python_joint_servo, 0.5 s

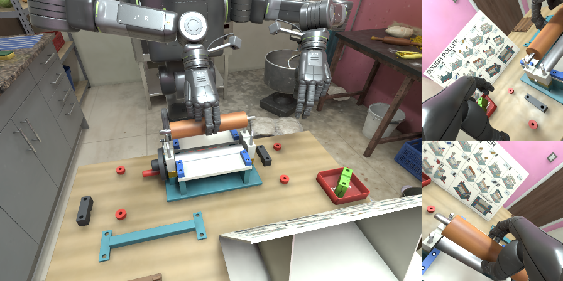R joints 106 20 -104 104 64 -76 90, 489 -12 1073, 0 0 -100, 100 -1 0, 38, tips 15 19 125, 24 71 125, 6 71 126, -10 43 55, -22 42 50. L joints 83 64 -74 114 73 -67 31, 474 244 1086, 0 0 -100, -93 36 0, 87, tips 15 4 124, 23 -98 125, 6 -98 125, -10 -40 66, -21 -39 60. Torso joints 364. Base. Camera 966 -113 1429, -75 17 -64, 23 97 -1
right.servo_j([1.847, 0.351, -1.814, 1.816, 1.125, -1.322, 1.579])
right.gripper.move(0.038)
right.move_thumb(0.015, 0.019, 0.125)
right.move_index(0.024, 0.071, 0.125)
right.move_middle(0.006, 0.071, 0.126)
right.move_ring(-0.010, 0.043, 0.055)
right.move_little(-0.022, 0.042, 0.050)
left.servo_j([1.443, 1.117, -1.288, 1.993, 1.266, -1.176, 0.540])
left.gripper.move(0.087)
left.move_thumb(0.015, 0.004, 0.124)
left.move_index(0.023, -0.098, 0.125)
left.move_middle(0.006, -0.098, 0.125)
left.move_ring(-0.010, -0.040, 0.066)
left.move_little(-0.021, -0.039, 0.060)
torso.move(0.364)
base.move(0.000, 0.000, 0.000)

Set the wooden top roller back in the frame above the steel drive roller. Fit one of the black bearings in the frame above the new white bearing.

right.servo_j([1.793, 0.345, -1.840, 1.812, 1.060, -1.300, 1.608])
right.gripper.move(0.023)
right.move_thumb(0.017, 0.046, 0.118)
right.move_index(0.022, 0.059, 0.121)
right.move_middle(0.006, 0.058, 0.121)
right.move_ring(-0.010, 0.042, 0.056)
right.move_little(-0.022, 0.041, 0.051)
left.move_thumb(0.015, 0.005, 0.124)
